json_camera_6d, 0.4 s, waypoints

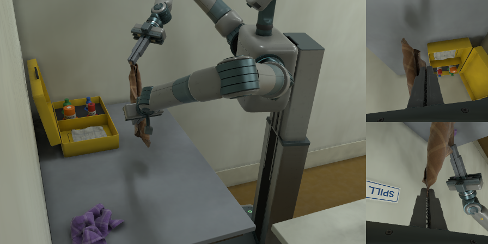R -191 -233 1524, -40 80 -45, 90 25 -36, 3. L -177 -5 1506, -30 25 92, -93 16 -34, 2. Base. Camera 1045, 4 -87 -49
{"right": {"position": [-0.191, -0.233, 1.524], "rotation": [0.176, 0.552, 0.815, 0.900, 0.246, -0.361], "gripper": 0.003}, "left": {"position": [-0.177, -0.005, 1.506], "rotation": [0.230, 0.955, -0.186, -0.927, 0.157, -0.342], "gripper": 0.002}, "base": [0.000, 0.000, 0.000]}

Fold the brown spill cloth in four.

{"right": {"position": [-0.201, -0.227, 1.534], "rotation": [0.321, 0.566, 0.759, 0.744, 0.345, -0.572], "gripper": 0.003}, "left": {"position": [-0.175, -0.008, 1.480], "rotation": [0.289, 0.872, -0.396, -0.926, 0.150, -0.345], "gripper": 0.003}, "base": [0.000, 0.000, 0.000]}
